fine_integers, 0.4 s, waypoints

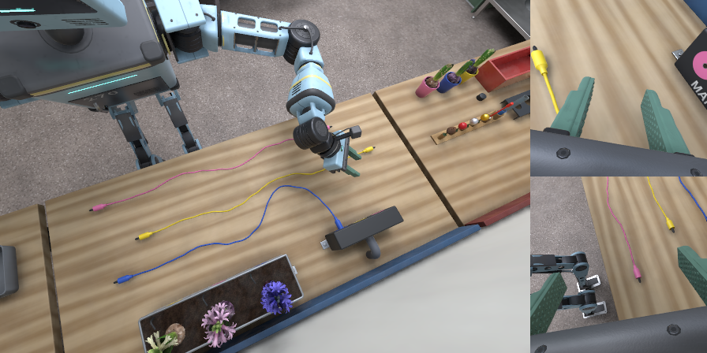R 390 -257 1109, 7 74 -67, 99 -13 -3, 110. L 593 591 902, 48 67 -56, 82 -58 1, 48. Base. Camera 721 192 1562, -28 18 -94, 39 92 6
38979,-25701,110932,-18539,-16099,-7866,11000,59310,59083,90188,-21817,-11389,-11604,4755,0,0,0

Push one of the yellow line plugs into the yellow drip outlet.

38974,-25695,110933,-18540,-16099,-7865,11000,56062,63520,89266,-19347,-14029,-10221,4755,5,-4,-3
